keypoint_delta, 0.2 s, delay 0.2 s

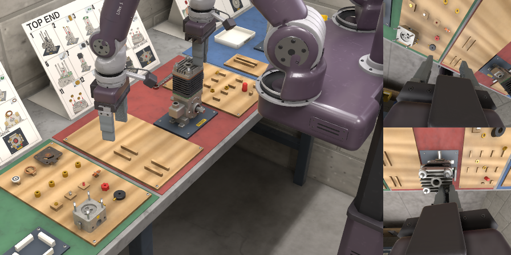R 36 713 1279, 0 100 0, 43 0 90, 14. L -165 737 998, 0 100 0, 26 0 97, 68. Base. Camera 1771, 1 59 80, 100 -2 0

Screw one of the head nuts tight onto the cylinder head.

R500500500493500487506500514 L500500500 B500500500
